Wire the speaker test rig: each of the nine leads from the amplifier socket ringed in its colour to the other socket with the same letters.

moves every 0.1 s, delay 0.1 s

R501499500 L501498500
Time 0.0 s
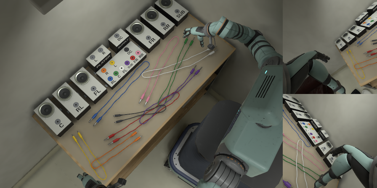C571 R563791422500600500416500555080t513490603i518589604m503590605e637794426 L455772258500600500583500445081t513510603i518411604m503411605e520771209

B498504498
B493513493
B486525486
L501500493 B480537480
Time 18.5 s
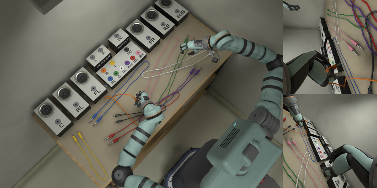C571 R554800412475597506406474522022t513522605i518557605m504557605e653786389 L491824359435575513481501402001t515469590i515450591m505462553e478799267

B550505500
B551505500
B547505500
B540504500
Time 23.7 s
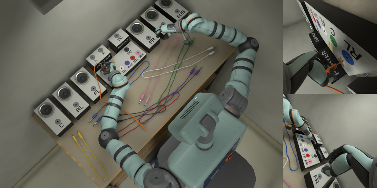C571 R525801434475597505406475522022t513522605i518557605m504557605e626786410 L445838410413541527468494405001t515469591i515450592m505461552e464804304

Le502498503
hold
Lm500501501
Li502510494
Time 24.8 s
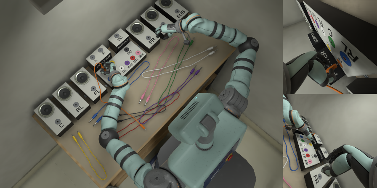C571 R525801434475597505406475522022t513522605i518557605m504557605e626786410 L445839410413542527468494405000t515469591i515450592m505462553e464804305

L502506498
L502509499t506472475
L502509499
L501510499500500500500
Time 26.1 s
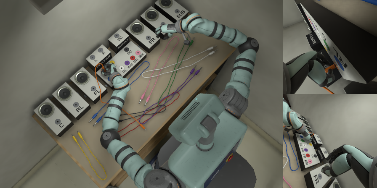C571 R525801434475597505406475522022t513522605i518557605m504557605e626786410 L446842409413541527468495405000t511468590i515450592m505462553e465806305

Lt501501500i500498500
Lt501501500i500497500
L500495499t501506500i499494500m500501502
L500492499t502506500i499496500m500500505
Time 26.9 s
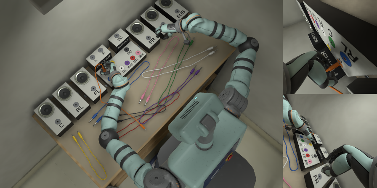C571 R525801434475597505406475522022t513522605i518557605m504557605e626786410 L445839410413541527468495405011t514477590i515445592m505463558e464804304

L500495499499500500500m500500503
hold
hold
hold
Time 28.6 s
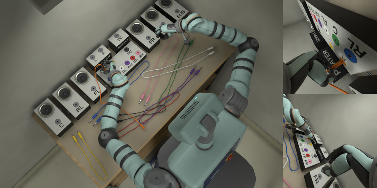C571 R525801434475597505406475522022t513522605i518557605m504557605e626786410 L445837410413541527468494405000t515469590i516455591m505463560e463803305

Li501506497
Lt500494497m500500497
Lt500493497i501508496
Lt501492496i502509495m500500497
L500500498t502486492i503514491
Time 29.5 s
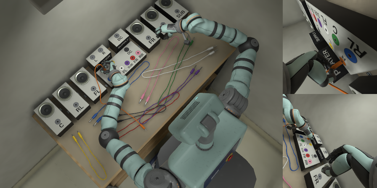C571 R525801433475597506406475522022t513522605i518557605m504557605e626786410 L445837410413541527468494405000t515469590i516456591m505463554e464803305

L498511499t504478484m500500499
L498511499i505520483
hold
hold
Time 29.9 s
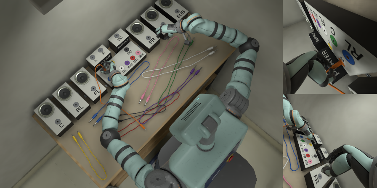C571 R526800433475597506406474522022t513522605i518557605m504557605e626786410 L445838410413540527468495405000t514469590i516456591m505462553e465804305

L499508499t504478485
L499505499500500500500t503484490i504514489m500500502
L500502498t501498497i500500497m500500504
L500499498t500508500i499489500m500501508
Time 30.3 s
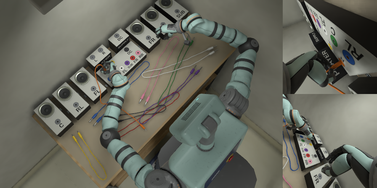C571 R525801433475597505406475522022t513522605i518557605m504557605e625786410 L445838410413540527468495405000t514469590i516456591m505462553e464804305

Lt500510501i498487500m500501505
Lt500511502i498486501
Lt500506501i499494501m500500502
L501496497501500500500t500501500i500499500m500500503
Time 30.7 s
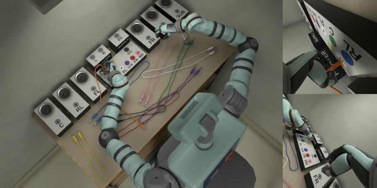C571 R525801434475597505406475522022t513522605i518557605m504557605e626786410 L445838410413541527468494405011t514477590i514444591m506463559e464804305

hold
L500499499
Li500501500
hold
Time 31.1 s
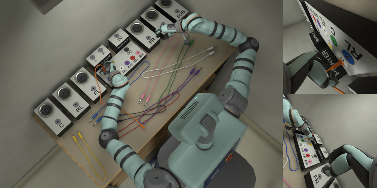C571 R525801434475597506406475522022t513522605i518557605m504557605e626786410 L445838410413540527468495405013t514478590i514443591m506463562e464804304

hold
Rt500497500i500504501m500496498
Rt499487501i498513502m500486488
Rt500478501i497524501m501479472
Rt500472499i496525499m502484463
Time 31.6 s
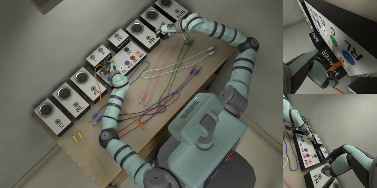C571 R525801434475597505406475522025t513519605i517561606m503552602e626786410 L445838410413540527468495405012t514478590i514443591m506463562e464804304

Rt501478497i497517497m501493470
Ri498510497
Rm500500494
hold
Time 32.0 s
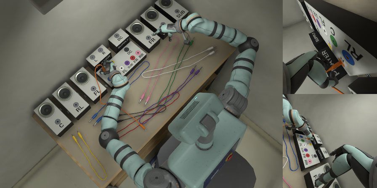C571 R525801434475597505406475522056t513491604i514584605m505536565e626786410 L445838410413540527468495405012t514478590i514443591m506463562e464804304

Rm500500499
R500499498t499506501i499498501
R498500493499498500500t500510499i500492500 L500497498e500496503
R496502486497495500500t500514494i500489496 L501495498
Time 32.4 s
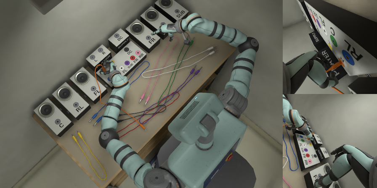C571 R525801434475597505406475522059t513491603i513588604m505536563e626786410 L445838410413540527468495405012t514478590i514443591m506463562e464804304

R492506475495491499500t500515487i500488491 L503493497
R489510464493487498500t500511488i500488487 L506491496
R487512458492485498500t500510492i500490490 L511489494
R485512456491484497500t501510497i501490495 L515487491500499499500
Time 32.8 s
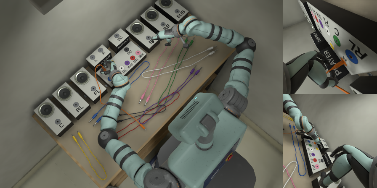C571 R522804423477597495403477511033t513509594i513572597m505536563e623788411 L447836409413540528468495405012t514478590i514443591m506463562e463803304

R485513455491483496500t501507499i501491499 L511485483500499496500
R485514455491483496500i501495500 L504484475500498493500
R484516455492484496500i501495500 L494483466500497488500
R484519455492485496500i501496500 L486482458499496484500e474491467
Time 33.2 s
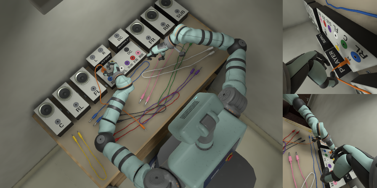C571 R515811403486596477402483489019t514517591i514561592m505536563e614794413 L451830403415545526469497405012t514478590i514443591m506463562e459803299

R485520456492485495500i500496500 L482480454499496482500
R486521457493485495500t500503500 L480481453500496482500
R485522457493485494500 L480481453500496482500
R485522456493485494500t500502499i500497499m500500499 L480481454500496482500
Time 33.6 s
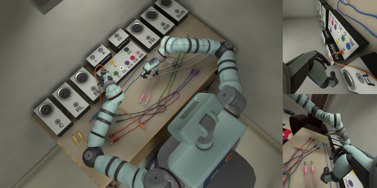C571 R509820384500594465406488468016t514518591i514557592m505536563e601802413 L445823384428566522474504403012t514478590i514443591m506463562e447799282

R485521457494486494500t500501500i500500499 L480481454500496482500
R485521458494486494500t500501499i500498499e461519487 L479482453501497482500
R486521459495487493500t500501500i500501500e461518485 L479482453501498482500
R487520460496488493500t500501500m500500501 L479482454501498481500
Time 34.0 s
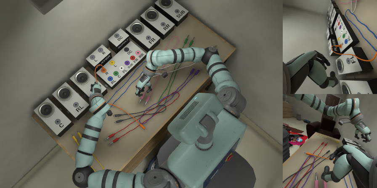C571 R503831365518589457414493449013t514521590i514556591m505536562e584810409 L437816364447582519481511402012t514478590i514443591m506463562e441792261

R488520463496488494500 L479482454501498481500
R488519465496488494500 L479482454502498482500
R489518466497489494500 L480482454503498482500
R490517468497491495500 L480482454503499482500
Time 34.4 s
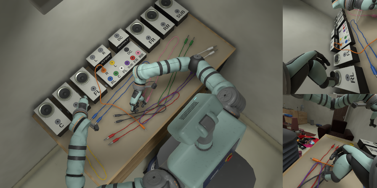C571 R497840348536583457425498434012t514522590i514557591m505536563e568815401 L428809343470593520487517402012t514478590i514443591m506463562e441783240

R493512476498493496500 L480482455502499483500
R496507485499496498500 L482483459503499485500
R499503493500498499500 L487486469503500488500
L492490480502500492500
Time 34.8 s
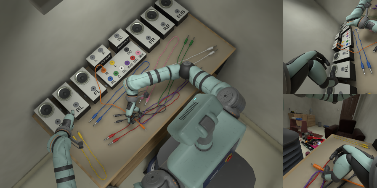C571 R494846337546579459433500426012t514522590i514557591m505536563e558818394 L421803324494597524494524403012t514478590i514443591m506463562e446777224

L496494490500500496500
hold
hold
hold
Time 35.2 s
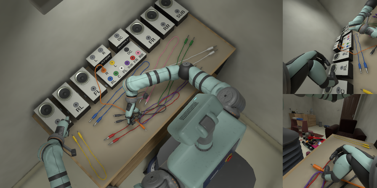C571 R494846337546579459434501425012t514522590i514557591m505536563e557818394 L418801319502597526495526403012t514478590i514443591m506463562e447775221

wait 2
R501499501 L502498500
hold
L502498501
R502498500
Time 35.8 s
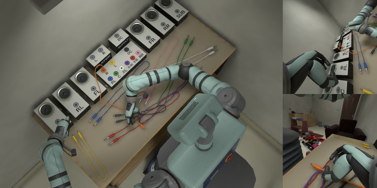C571 R494846337546579459434501425012t514522590i514557591m505536563e557818394 L418800319501597526495526403012t514478590i514443591m506463562e447775221

L502498500
R502499499
R506502496500501501500
R511506492500502501500
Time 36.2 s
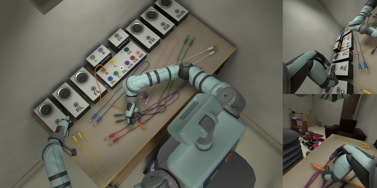C571 R494847337546579459433500425012t514522590i514557591m505536563e558818394 L418800319501597526495526403012t514478590i514443591m506463562e447775221

R517511488499504500500
R521515485499505500500
R518518487
R511518492500502500500
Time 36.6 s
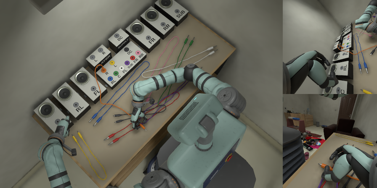C571 R501853331543579456429500429012t514522590i514557591m505536563e565823394 L419800319501597526495526403012t514478590i514443591m506463562e447775221

R505514496
R502508499
R501506501
hold
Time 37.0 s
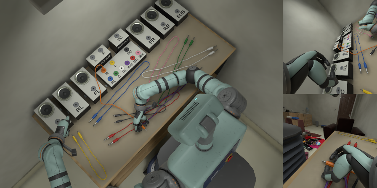C571 R503857329542579456428499430012t514522590i514557591m505536560e568827392 L419800319501597526495526403012t514478590i514443591m506463562e447775221

Rm500501503
hold
R502504502m500501504
Rt500503500i500498500m500500505
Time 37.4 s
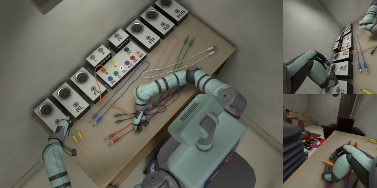C571 R503857329542579456428499430012t514522590i514557591m505537559e567827392 L419800319501597526495526403012t514478590i514443591m506463562e447776222

R502502502t500505500i500495500m500500504
R502500501
R501498500499500500500i501495500
R501497499i501495500
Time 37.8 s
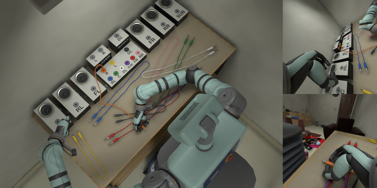C571 R503857329542579456428499430006t514526590i515553591m506537560e567827393 L418801319501597526495526403012t514478590i514443591m506463562e447776222

R502498499500500500500t500501500i500495500
R502498500t500502500i500495500
Rt500502500i500495500
Rt500499500i500499500
